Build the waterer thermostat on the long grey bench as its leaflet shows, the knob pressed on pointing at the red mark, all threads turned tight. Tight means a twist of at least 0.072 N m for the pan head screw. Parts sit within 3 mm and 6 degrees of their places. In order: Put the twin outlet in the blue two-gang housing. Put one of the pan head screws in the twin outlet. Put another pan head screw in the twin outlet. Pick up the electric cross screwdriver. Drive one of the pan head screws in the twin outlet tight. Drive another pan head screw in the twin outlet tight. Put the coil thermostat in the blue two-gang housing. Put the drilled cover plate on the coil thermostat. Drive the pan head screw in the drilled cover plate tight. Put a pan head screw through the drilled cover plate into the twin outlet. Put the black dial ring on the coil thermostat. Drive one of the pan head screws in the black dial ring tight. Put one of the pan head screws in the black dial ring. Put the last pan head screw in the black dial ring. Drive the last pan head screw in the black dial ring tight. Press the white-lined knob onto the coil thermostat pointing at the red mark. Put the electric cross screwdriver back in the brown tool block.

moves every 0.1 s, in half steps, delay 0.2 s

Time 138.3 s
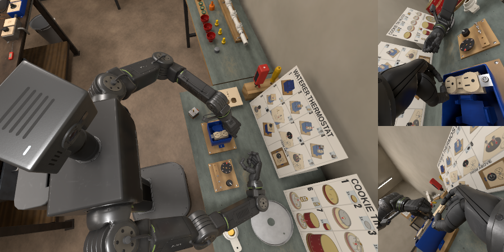C566 R553713308437490577577492563013t514522590i514558592m506537562r492534556l482533550e501686237 L540719337509599508434500575005t515475590i515452591m505464557r492466551l483467547e463666396

Lm500500503r500500502
L498498499r500500502
L498494499m500499502l500500501
L500490500
L498484499t500499500
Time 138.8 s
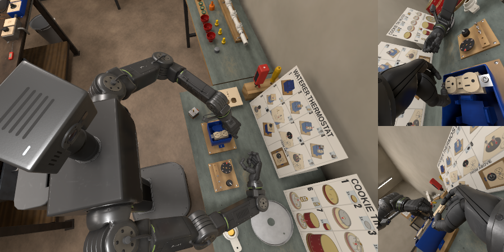C566 R553713308437490577577492563013t514522590i514558592m506537562r492534556l482533550e501686237 L540719337509599508434500575014t514481590i515445591m505464561r492466554l483467549e463666396

L498476499t501497500
L498468499t501496500
L499464497
L499468497t500498500
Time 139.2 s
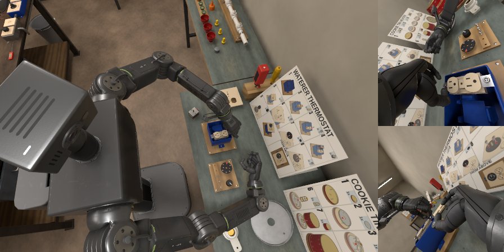C566 R553713308437490577577492563013t514522590i514558592m506537562r492534556l482533550e501686237 L540717337509599508434500575013t514480591i515444591m505464562r492466555l482467550e463666397

L499478497
hold
hold
hold
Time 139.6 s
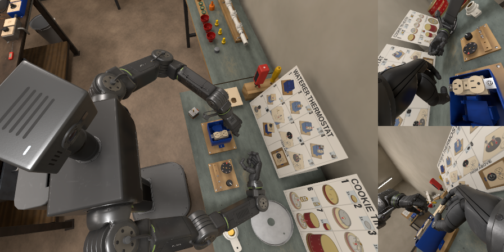C566 R553713308437490577577492563013t514522590i514558592m506537562r492534556l482533550e501686237 L540712337509599508434500575010t515477591i515444591m505464562r492466555l482467550e463664397

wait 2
Rt500499501i500501501m499500501
Rt500494507i500507508m499500510r500499504
Rt500483513i501519513m498508527r499501521l501498512
Rt499473512i502525511m498532540r497523543l499509532
